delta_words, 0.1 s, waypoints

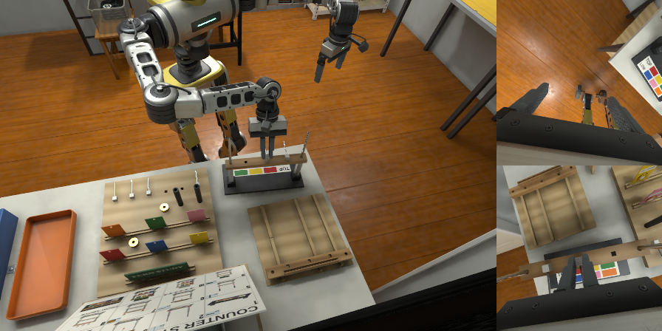R 81 727 541, 5 91 -42, -99 0 -13, 13. L 307 644 854, 0 100 0, -74 0 -67, 110. Base. Camera 898, 2 83 56, 100 -3 0

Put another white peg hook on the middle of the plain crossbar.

R down 12 tipaway 0 close 13 L up 1 near 1 B500500500
